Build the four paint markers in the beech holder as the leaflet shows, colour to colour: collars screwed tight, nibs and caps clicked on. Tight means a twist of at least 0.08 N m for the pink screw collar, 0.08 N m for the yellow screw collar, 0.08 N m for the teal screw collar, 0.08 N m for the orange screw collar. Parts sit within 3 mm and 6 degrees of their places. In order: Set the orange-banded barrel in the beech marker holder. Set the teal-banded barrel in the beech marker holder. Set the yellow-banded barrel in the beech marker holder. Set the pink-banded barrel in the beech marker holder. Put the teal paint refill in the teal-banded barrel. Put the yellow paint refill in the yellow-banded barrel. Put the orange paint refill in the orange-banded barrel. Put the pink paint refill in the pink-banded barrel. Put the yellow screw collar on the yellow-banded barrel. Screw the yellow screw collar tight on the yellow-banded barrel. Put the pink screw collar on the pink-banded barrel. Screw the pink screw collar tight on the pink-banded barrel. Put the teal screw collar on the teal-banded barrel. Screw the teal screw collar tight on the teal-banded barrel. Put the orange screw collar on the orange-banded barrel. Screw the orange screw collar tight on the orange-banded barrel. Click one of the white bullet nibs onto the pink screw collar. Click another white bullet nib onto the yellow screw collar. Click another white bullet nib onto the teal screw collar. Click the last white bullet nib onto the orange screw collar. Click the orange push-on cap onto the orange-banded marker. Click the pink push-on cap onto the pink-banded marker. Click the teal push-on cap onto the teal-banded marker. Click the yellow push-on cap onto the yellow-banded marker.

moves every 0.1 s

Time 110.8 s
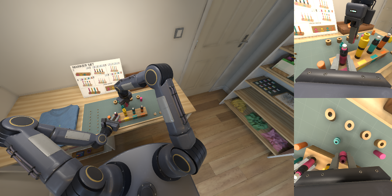C552 R459670361498600501566500575024e514563327 L444670339519539590598500479021e377593282

R497477493503445501500e521495505
R496477492504444501500e521497505
R496478491504444501500e518497504
R495480489504445500500e515497503
R494479488505444500500
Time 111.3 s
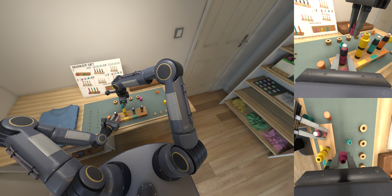C552 R456657357494600504463494593024e523561328 L444670339519539590598500479021e377593282

R494481488505444500500
R494481487506444500500
R493481487506444500500
R492482485507445499500
R492484484507444499500
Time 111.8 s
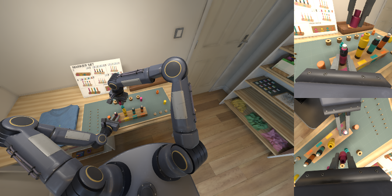C552 R452648350489599506402488517024e529560329 L444670339519539590598500479021e377593282

R492485483507445499500
R491487482508444499500
R490490480508444499500
R489495479508446499500
R489508479507453500500e496513509
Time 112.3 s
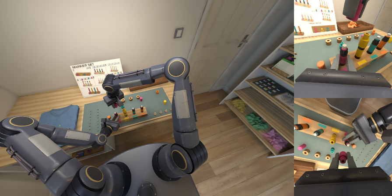C552 R447642341484599507433495426024e531562331 L444670339519539590598500479021e377593282

R491519482506463500500e493516510
R495522488504478500500e493514508
R498517494
R500510498
R501502500500500500500
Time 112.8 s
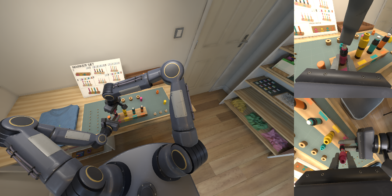C552 R444651336482598507463500407024e528567334 L444670339519539590598500479021e377593282

hold
hold
hold
R501500499
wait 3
R502505500
R502511501500500501500
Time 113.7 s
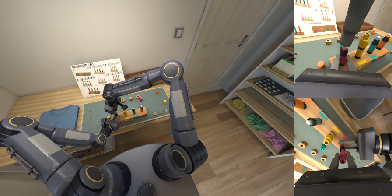C552 R444653336482598507463500407024e528567335 L444670339519539590598500479021e377593282

R503513501
R502510499
R501507499
R501504499
R499501500
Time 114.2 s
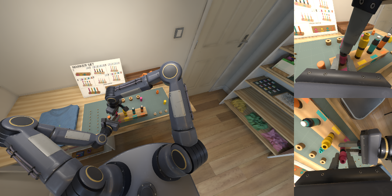C552 R444657336482598507463499407024e527569336 L444670339519539590598500479021e377593282

R498500501
R498501500500500498500
R499501500499500496500
R499502500497500492500
R500502500496500490500
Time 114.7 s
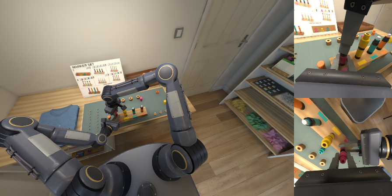C552 R443658337488599504463500407024e523571336 L444670339519539590598500479021e377593282

R500501499496500490500
R501501499497500493500
R501500499499499496500
hold
hold
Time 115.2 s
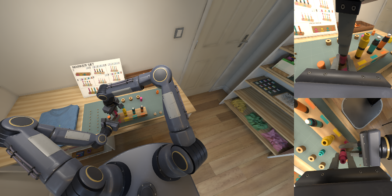C552 R443658337500600500464500407024e518574336 L444670339519539590598500479021e377593282

R501500499500523500500
R501500499500546500500
R501500499500557500500
R501500499499557500500
R501500499499556500500e495492492
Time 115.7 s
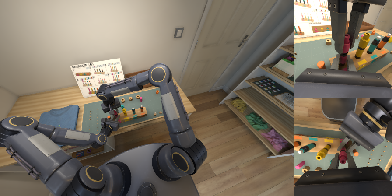C552 R444658337500600500407500463024e516569332 L444670339519539590598500479021e377593282

R501500499499557500500
R501500499500556500500
R501500499500556500500
R501499499500557500500
R501499500500556500500
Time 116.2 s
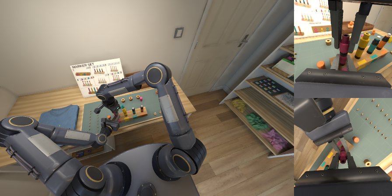C552 R444658336500600500414500551024e512563326 L444670339519539590598500479021e377592282

R501499500500556500500
R501499499500557500500
R501499499500556500500
R501499499500556500500
R501499499500555500500
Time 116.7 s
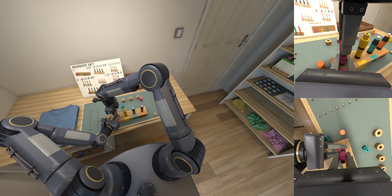C552 R443658337500600500508500600024e508558319 L444670339519539590598500479021e377592282

R501499499500557501500e492494489 L501499499500500500500
R501499499500557501500
R501499499500557500500
R501499499500557500500
R501499499500556500500
